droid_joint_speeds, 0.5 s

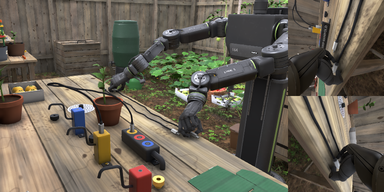R joints 78 28 -102 52 39 -55 40, 705 -328 0, 0 -55 -83, 100 -1 0, 14, tips 13 21 90, 14 59 91, 5 36 62, -8 33 55, -18 33 50. L joints 74 22 -94 53 33 -62 41, 705 263 1, 1 56 -83, -100 1 -1, 14, tips 14 -21 91, 14 -58 92, 5 -36 63, -8 -34 55, -18 -33 50. Torso joints 684. Base. Camera 1261 815 391, -51 -80 -31, -84 54 2

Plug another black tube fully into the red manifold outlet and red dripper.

[0.00, 0.00, 0.00, 0.00, 0.00, 0.00, 0.00, 0.91, 0.001, 0.010, 0.000, 0.003, -0.011, -0.001, 0.000, 0.000, 0.000, 0.000, 0.000, 0.000, 0.000, 0.000, 0.000, 0.00, 0.00, 0.00, 0.00, 0.00, 0.00, 0.00, 0.92, 0.001, -0.010, 0.000, 0.003, 0.013, -0.001, 0.000, 0.000, 0.000, 0.000, 0.000, 0.000, 0.000, 0.000, 0.000, 0.000, 0.000, 0.000, 0.000]
